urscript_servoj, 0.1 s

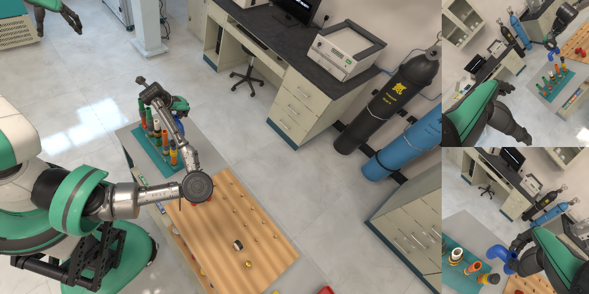R joints 98 69 -73 119 65 -101 74, 461 -296 342, 0 -1 -100, 86 -51 1, 14, tips 14 30 124, 24 59 125, 7 60 125, -10 42 56, -22 41 51. L joints 103 23 -33 72 80 -114 -3, 480 132 565, 0 0 -100, -62 78 0, 96, tips 15 12 123, 21 -106 124, 4 -106 125, -13 -107 122, -28 -104 102. Torso joints 333. Base. Camera -155 -541 1111, 57 4 -82, 27 -95 15
servoj([1.7151, 1.1980, -1.2757, 2.0824, 1.1354, -1.7666, 1.2850]) # right
rq_move(218) # right
set_thumb([0.014, 0.030, 0.124]) # right
set_index([0.024, 0.059, 0.125]) # right
set_middle([0.007, 0.060, 0.125]) # right
set_ring([-0.010, 0.042, 0.056]) # right
set_little([-0.022, 0.041, 0.051]) # right
servoj([1.7906, 0.4098, -0.5747, 1.2541, 1.3996, -1.9837, -0.0594]) # left
rq_move(0) # left
set_thumb([0.015, 0.012, 0.123]) # left
set_index([0.021, -0.106, 0.124]) # left
set_middle([0.004, -0.106, 0.125]) # left
set_ring([-0.013, -0.107, 0.122]) # left
set_little([-0.028, -0.104, 0.102]) # left
set_torso([0.333])
set_base([0.000, 0.000, 0.0000])

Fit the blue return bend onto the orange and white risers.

servoj([1.7196, 1.0665, -1.2860, 2.0633, 1.1286, -1.7757, 1.3249]) # right
rq_move(255) # right
set_thumb([0.016, 0.043, 0.121]) # right
set_index([0.023, 0.052, 0.124]) # right
set_middle([0.006, 0.055, 0.123]) # right
set_little([-0.021, 0.041, 0.051]) # right
servoj([1.7923, 0.4089, -0.5745, 1.2535, 1.4000, -1.9848, -0.0582]) # left
